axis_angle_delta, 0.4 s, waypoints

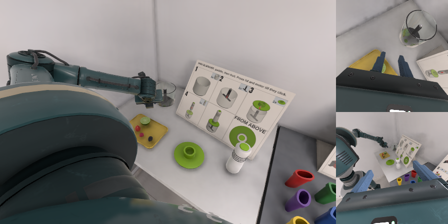R 357 -289 429, 17 94 -29, 98 -16 6, 110. L 405 542 122, 37 51 -78, 82 -58 1, 37. Base. Head 48 43. Camera 85 61 582, 49 54 -68, 74 -67 0

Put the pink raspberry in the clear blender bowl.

right position: 0.0 0.0 0.0
left position: -11.8 -8.3 -5.5; rotation: 0.13 -0.06 0.99 12.8
base: 0.0 0.0 0.0
